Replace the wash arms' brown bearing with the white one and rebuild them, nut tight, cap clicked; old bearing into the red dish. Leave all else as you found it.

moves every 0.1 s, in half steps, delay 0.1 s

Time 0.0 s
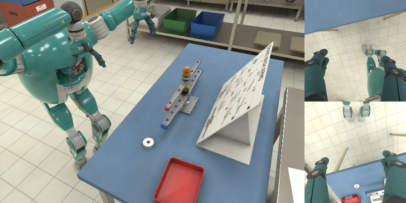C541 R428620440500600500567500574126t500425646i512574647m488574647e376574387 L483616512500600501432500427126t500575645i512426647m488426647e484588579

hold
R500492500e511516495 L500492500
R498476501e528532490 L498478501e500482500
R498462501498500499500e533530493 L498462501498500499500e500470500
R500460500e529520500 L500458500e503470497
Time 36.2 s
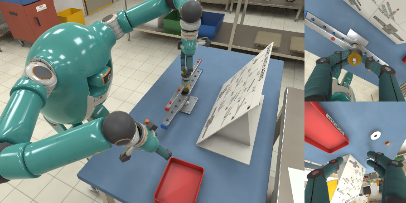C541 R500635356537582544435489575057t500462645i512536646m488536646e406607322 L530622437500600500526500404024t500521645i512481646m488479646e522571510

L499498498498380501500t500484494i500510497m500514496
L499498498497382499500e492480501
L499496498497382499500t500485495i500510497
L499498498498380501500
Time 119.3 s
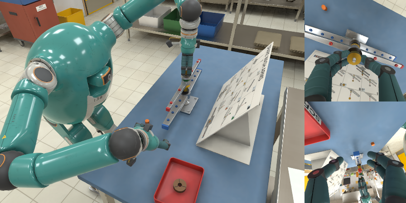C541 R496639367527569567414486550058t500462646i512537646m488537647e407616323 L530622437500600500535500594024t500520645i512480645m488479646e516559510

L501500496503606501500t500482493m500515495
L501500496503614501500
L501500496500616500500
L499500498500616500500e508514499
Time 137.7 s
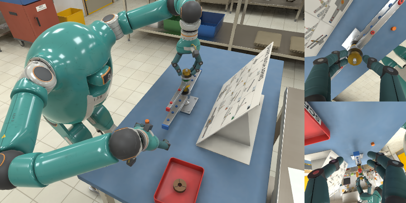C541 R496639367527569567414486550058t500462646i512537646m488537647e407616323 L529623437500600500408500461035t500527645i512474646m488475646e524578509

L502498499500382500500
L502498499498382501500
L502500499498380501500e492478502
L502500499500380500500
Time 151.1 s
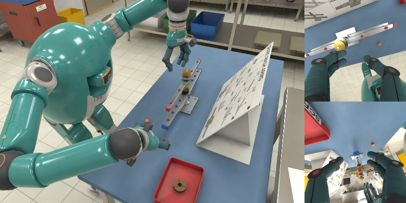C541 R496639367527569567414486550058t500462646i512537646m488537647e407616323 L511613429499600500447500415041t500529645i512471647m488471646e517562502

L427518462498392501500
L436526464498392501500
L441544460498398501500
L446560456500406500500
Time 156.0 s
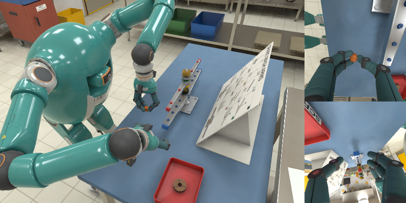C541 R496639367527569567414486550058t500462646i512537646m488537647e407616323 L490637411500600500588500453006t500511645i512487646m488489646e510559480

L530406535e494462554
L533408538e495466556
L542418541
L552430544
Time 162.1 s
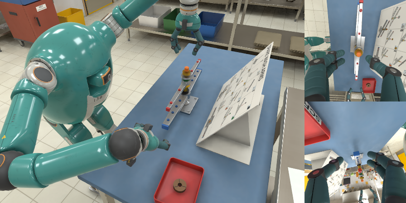C541 R496639367527569567414486550058t500462646i512537646m488537647e407616323 L527600446501600506589502454050t500534646i512467646m488467647e512554514

L475478581
L474480577e481498573
L478482570e480498563
L485488553
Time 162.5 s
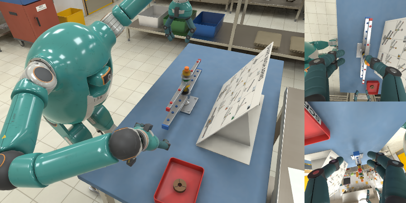C541 R496639367527569567414486550058t500462646i512537646m488537647e407616323 L521595464501600506589502454050t500534646i512467646m488467647e508553530

L489492533
L496496514
hold
L500500500
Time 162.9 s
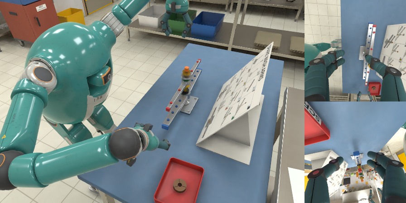C541 R496639367527569567414486550058t500462646i512537646m488537647e407616323 L521595467501600506589502454050t500534646i512467646m488467647e507554534

hold
hold
hold
hold
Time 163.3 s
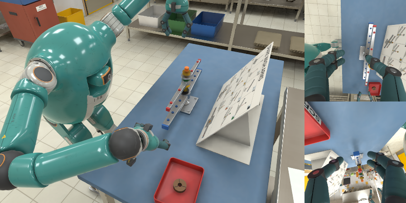C541 R496639367527569567414486550058t500462646i512537646m488537647e407616323 L521595467501600506589502454050t500534646i512467646m488467647e507554534

hold
hold
hold
hold
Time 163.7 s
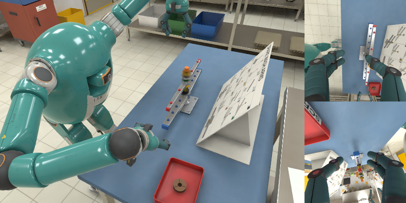C541 R496639367527569567414486550058t500462646i512537646m488537647e407616323 L521595467501600506589502454050t500534646i512467646m488467647e507554534

done
